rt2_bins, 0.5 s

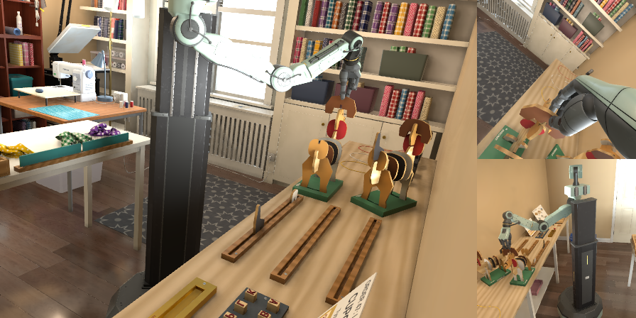R -114 723 421, 6 -2 -100, -80 59 -6, 3, tips 19 44 148, 31 66 150, 8 66 150, -13 51 67. Base. Camera 1537 -10 632, -94 16 -31, 13 99 11

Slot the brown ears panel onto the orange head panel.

0 129 127 116 128 128 128 255 128 128 128 128 128 128 128 128 128 128 128 128 128 128 128
